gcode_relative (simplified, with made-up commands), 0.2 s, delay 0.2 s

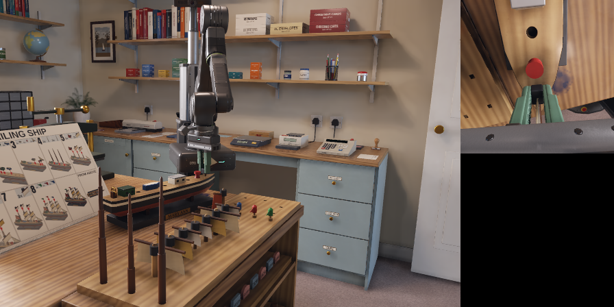R 511 -103 114, -2 4 -100, -84 -54 0, 15. Base. Camera 1761 -411 403, -94 30 -18, 30 95 3

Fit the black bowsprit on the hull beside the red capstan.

G91 G1 X-0.8 Y-2.2 Z-1.1 A0.0 B0.0 C0.0 S8.6
